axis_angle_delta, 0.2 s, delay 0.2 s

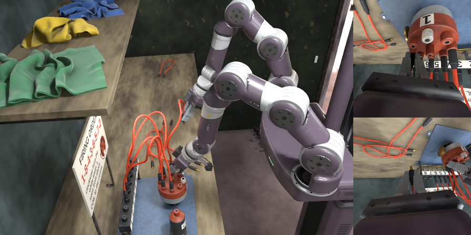R 431 -259 1057, 54 20 -82, -36 93 -1, 14. L 488 -45 970, 53 -29 -80, 48 88 1, 13. Base. Camera 430 814 1831, 3 -81 -58, -100 1 -6

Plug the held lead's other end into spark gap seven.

right position: 0.0 0.0 0.0; gripper: 0.0
left position: 0.0 0.1 -2.1; rotation: 0.35 0.94 0.01 2.0; gripper: 0.0
base: 0.0 0.0 0.0
